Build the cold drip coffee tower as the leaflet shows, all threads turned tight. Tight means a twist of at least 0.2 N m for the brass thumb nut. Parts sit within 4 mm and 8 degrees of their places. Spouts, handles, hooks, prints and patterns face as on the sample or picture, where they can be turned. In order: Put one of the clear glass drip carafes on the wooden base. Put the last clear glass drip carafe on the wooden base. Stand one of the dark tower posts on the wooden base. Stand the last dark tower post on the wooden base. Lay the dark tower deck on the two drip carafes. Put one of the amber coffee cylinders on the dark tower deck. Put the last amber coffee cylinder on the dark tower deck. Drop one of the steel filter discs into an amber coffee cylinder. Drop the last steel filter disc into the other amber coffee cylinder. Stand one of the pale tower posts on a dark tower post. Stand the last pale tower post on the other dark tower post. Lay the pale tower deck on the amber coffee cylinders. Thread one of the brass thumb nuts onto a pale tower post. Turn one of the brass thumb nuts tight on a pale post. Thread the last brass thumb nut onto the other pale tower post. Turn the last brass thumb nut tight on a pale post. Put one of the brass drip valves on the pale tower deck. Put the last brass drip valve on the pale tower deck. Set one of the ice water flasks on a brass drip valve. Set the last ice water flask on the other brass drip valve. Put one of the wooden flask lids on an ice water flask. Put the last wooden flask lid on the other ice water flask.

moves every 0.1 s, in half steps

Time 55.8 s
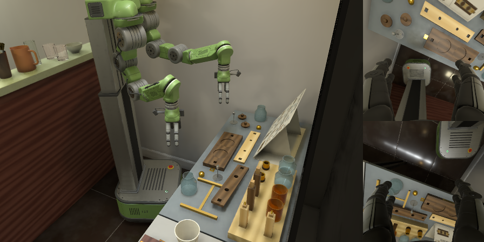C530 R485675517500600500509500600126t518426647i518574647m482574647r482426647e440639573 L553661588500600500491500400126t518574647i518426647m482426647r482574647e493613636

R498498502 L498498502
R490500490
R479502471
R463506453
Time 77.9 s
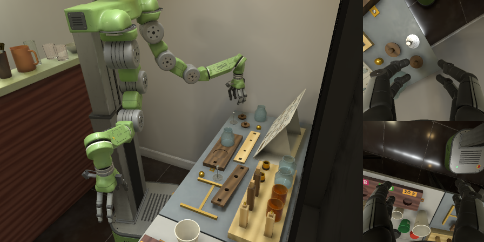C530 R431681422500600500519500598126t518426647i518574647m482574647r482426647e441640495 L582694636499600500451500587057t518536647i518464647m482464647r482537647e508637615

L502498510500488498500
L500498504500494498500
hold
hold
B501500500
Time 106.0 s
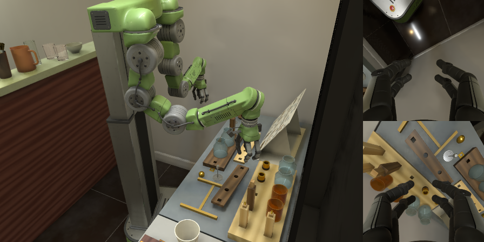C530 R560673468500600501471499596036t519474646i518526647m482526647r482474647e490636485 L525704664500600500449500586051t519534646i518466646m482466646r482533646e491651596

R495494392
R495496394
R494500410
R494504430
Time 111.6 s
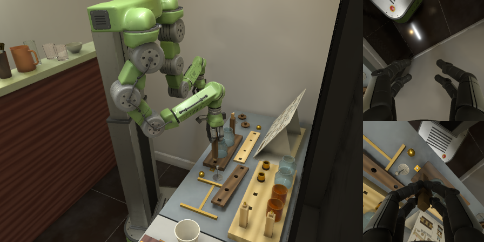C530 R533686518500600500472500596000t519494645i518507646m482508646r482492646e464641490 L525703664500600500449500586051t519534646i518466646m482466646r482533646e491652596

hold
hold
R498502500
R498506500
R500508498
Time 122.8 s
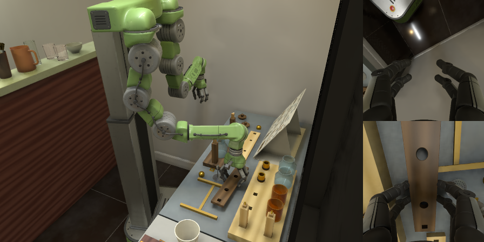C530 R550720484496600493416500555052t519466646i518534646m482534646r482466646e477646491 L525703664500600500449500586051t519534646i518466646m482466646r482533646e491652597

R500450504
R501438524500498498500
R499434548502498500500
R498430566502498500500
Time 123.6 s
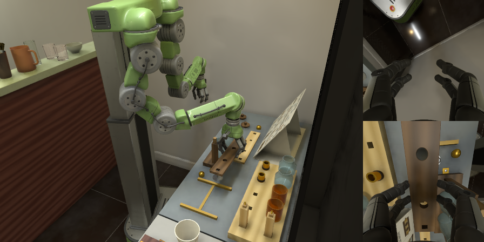C530 R551693506498600495415501553052t519466646i518534646m482534646r482466646e477640493 L525703665500600500449500586051t519534646i518466646m482466646r482533646e491652597

R500430588504496500500e526468519 Le500502500
R500436592
R500444596504498500500
R499454600504498498500
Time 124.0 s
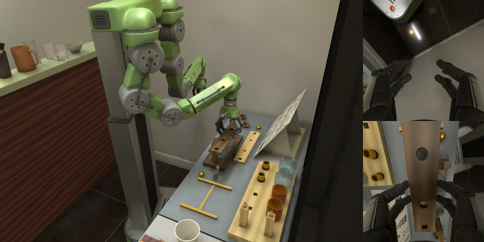C530 R551680524499600496414501551052t519466646i518534646m482534646r482466646e483634498 L525703664500600500449500586051t519534646i518466646m482466646r482533646e491652596

R499462600504496498500
R500470596504496498500
R498480584
R499496558504498500500
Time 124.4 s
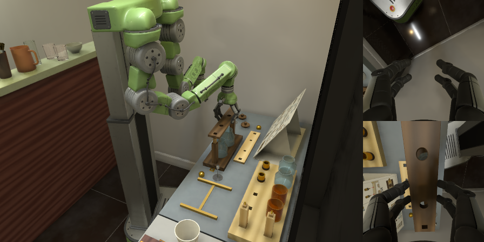C530 R551673545500600498413501549052t519466646i518534646m482534646r482466646e490631507 L525703665500600500449500586051t519534646i518466646m482466646r482533646e491652596

R499512530
R498522510
R498520500
R498512498502500498500
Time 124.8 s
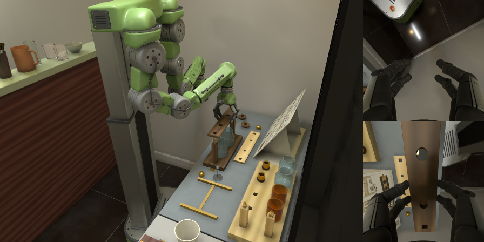C530 R551677552499600500413500549052t519466646i518534646m482534646r482466646e491633508 L525703664500600500449500586051t519534646i518466646m482466646r482533646e491652596

hold
hold
hold
R498500498
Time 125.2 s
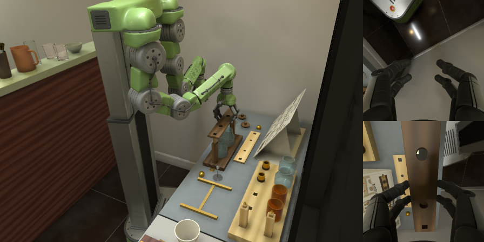C530 R551677552500600500413500549052t519466646i518534646m482534646r482466646e490634508 L525703665500600500449500586051t519534646i518466646m482466646r482533646e491652596

R498506496
R498508496
R496508496
R496508496
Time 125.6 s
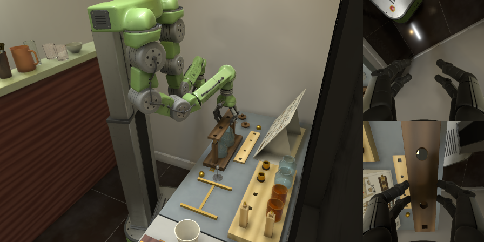C530 R551680551500600500413500549052t519466646i518534646m482534646r482466646e490635508 L525703665500600500449500586051t519534646i518466646m482466646r482533646e491652596

R498510498
R498510500
R498510498
R498508498
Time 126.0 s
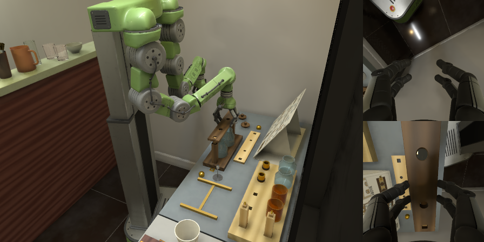C530 R551682551500600500413500549052t519466646i518534646m482534646r482466646e490636507 L525703665500600500449500586051t519534646i518466646m482466646r482533646e491652596

R498506498
R498508500
R498508498
R498508498
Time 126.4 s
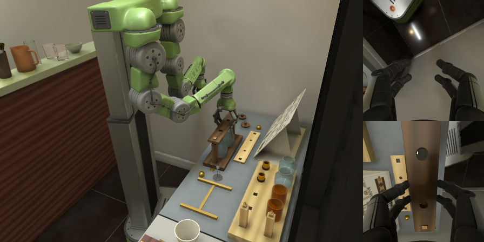C530 R551684551500600500413500549052t519466646i518534646m482534646r482466646e489637507 L525703665500600500449500586051t519534646i518466646m482466646r482533646e491652596

R498508498
R496508500
R496508500
R498508498
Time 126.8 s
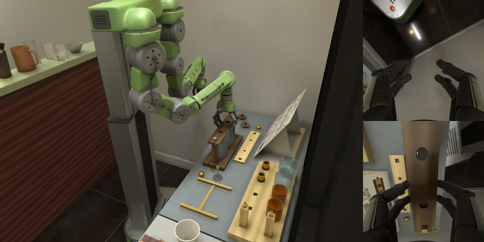C530 R551687551500600500413500549052t519466646i518534646m482534646r482466646e489638507 L525703665500600500449500586051t519534646i518466646m482466646r482533646e491652596

R500506498
R500504498
R498502498
R498502498
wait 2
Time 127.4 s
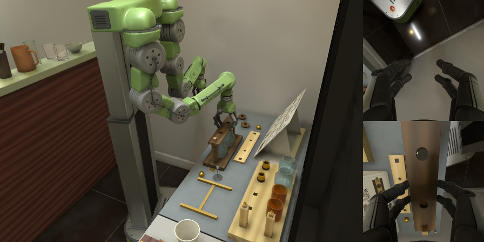C530 R551687551500600500413500549053t519465646i518534646m482534646r482465646e489638507 L525703665500600500449500586051t519534646i518466646m482466646r482533646e491652596

Rt500517496i500475493m500475493r500524494
R498498500t500505499i500492499m500492499r500507499
Rt500499500i500501500m500501500r500499500
Rt500499500i500501500m500501500r500499500
Rt500499500i500502500m500502500r500499500
Rt500498500i500502500m500502500r500498500
Rt500494500i500506500m500506500r500494500
Rt500494500i500506500m500506500r500494500
Rt500496500
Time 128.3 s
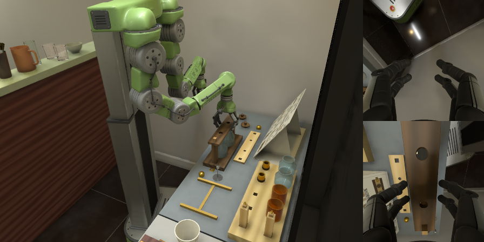C530 R551687551500600500413500549063t519460646i518539647m482540646r482460647e489638507 L525703665500600500449500586051t519534646i518466646m482466646r482533646e491652596

R498496498t500501500i500499500m500499500r500501500
R498478498t500507499i500490499m500490499r500509499
R498460496t500502500i500498500m500498500r500502500
R504462482t500507499i500491499m500491499r500509499
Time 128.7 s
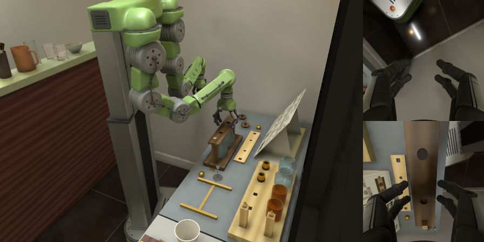C530 R552683551500600500413500549058t519462646i518536646m482536646r482463646e490636507 L525703665500600500449500586051t519534646i518466646m482466646r482533646e491652596

R511478464t500499501i500503501m500503501r500498501
R520494440
R528504417
R534508403i500502500m500502500r500498500
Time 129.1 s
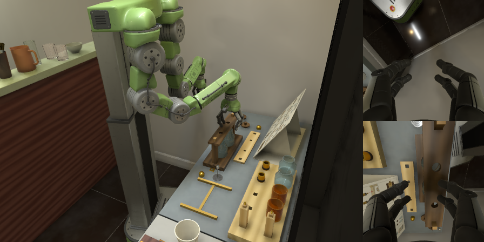C530 R556681539500600501413500549061t519461647i518538647m482539647r482462647e490636503 L525703665500600500449500586051t519534646i518466646m482466646r482533646e491652596

R535510399t500499500
R535510401
R535512399
R537512399
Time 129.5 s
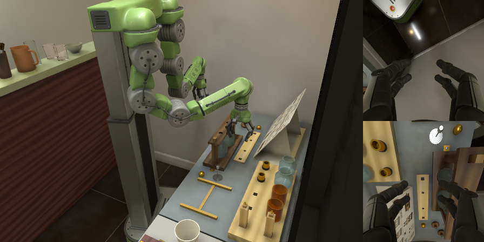C530 R564683517500600501413499549062t519461647i518539647m482539647r482461647e491636498 L525703665500600500449500586051t519534646i518466646m482466646r482533646e491652597

R537510399
R535510399
R535512399
R535512399
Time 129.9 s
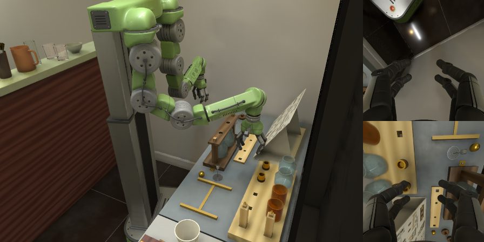C530 R572686495500600501413499549062t519461647i518539647m482539647r482461647e496635492 L525703665500600500449500586051t519534646i518466646m482466646r482533646e491652597

R535510399
R537510399
R537510399
R535510401
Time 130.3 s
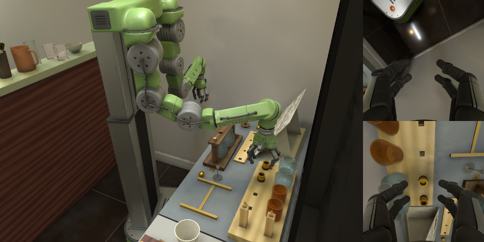C530 R580689473500600501413499549062t519461647i518539647m482539647r482461647e505633485 L525703664500600500449500586051t519534646i518466646m482466646r482533646e491652597

R535510401
R534510403
R532512411
R524518435
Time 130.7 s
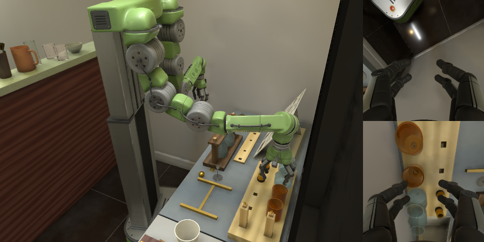C530 R588692453500600501413499549062t519461647i518539647m482539647r482461647e515628476 L525703664500600500449500586051t519534646i518466646m482466646r482533646e491652597

R515526458
R506542482
R500552496
R496544500
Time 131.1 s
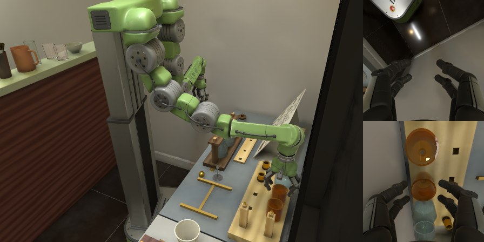C530 R590701447500600501413499549062t519461647i518539647m482539647r482461647e518628473 L525703664500600500449500586051t519534646i518466646m482466646r482533646e491652597

R498528500
hold
R498502500
hold
